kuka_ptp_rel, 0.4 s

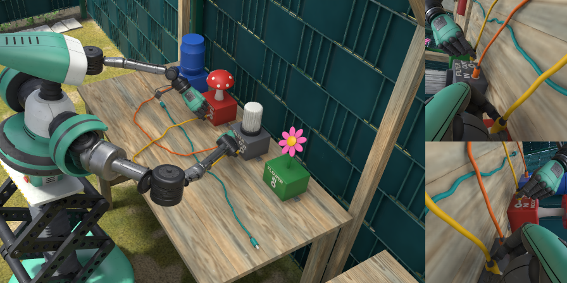R joints 109 74 -110 95 123 -32 -95, 608 -326 44, 61 -10 -78, 15 99 0, 4, tips 17 33 124, 16 60 126, 6 45 62, -10 43 56, -22 42 51. L joints 96 16 -91 65 109 -41 -78, 656 -78 44, 52 -13 -84, 25 97 0, 4, tips 15 -34 124, 15 -61 125, 6 -45 62, -10 -43 56, -22 -42 51. Torso joints 183. Base. Camera -359 -1238 1235, 52 55 -65, 76 -65 5

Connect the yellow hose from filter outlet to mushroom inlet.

R: PTP_REL {A1 -0.72, A2 -1.46, A3 0.39, A4 -1.50, A5 0.63, A6 0.24, A7 -0.43}
R: GRIP(0.0)
R: SET_thumb({thumb_x -1.2, thumb_y -0.5, thumb_z 0.1})
L: PTP_REL {A1 -0.63, A2 -2.01, A3 0.62, A4 -3.08, A5 0.39, A6 -0.57, A7 -1.52}
L: GRIP(0.0)
